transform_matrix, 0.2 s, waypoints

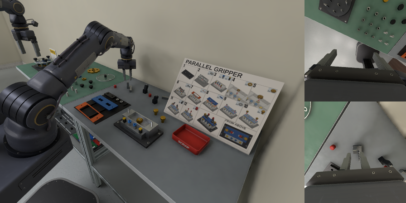R 659 -199 75, 0 0 -100, 43 -90 0, 26. L 434 297 230, 0 0 -100, 0 -100 0, 110. Base. Camera -172 -666 494, 80 28 -53, 35 -94 4
right matrix: 0.904 0.429 -0.005 0.659 0.429 -0.904 0.002 -0.199 -0.004 -0.004 -1.000 0.075; gripper: 0.026
left matrix: 1.000 0.000 -0.002 0.434 0.000 -1.000 0.000 0.297 -0.002 0.000 -1.000 0.230; gripper: 0.110
base: 0.000 0.000 0.000

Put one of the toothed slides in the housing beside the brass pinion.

right matrix: 0.900 0.436 0.003 0.661 0.436 -0.900 0.003 -0.198 0.004 -0.001 -1.000 0.061
left matrix: 1.000 0.000 -0.003 0.434 0.000 -1.000 0.000 0.297 -0.003 0.000 -1.000 0.230
